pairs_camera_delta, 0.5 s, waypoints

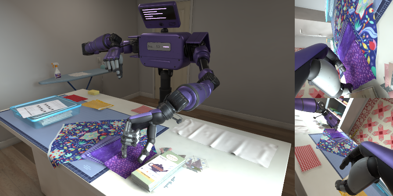R -229 -185 1647, 16 96 21, -18 24 -95, 25, tips 26 46 218, 37 118 220, 2 76 129, -18 70 116, -38 68 104. L -68 269 942, -28 88 -38, 92 13 -37, 32, tips 26 -41 218, 26 -123 220, 11 -76 130, -17 -71 116, -37 -68 104. Camera 591, -2 -95 -32

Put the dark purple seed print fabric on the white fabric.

R: position x=+0 y=+0 z=+0 grip=-1 thumb thumb_x=+0 thumb_y=+0 thumb_z=+0 index index_x=-1 index_y=-1 index_z=+0 middle middle_x=+0 middle_y=+0 middle_z=+0 ring ring_x=+0 ring_y=+0 ring_z=-1 little little_x=+1 little_y=+0 little_z=+0 | L: position x=-2 y=+14 z=+5 rotation rx=+0.0 ry=+0.0 rz=+0.0 grip=+1 thumb thumb_x=+0 thumb_y=+0 thumb_z=+0 index index_x=+0 index_y=+0 index_z=+1 middle middle_x=+0 middle_y=+0 middle_z=+0 ring ring_x=+0 ring_y=+0 ring_z=+0 little little_x=+0 little_y=+0 little_z=-1
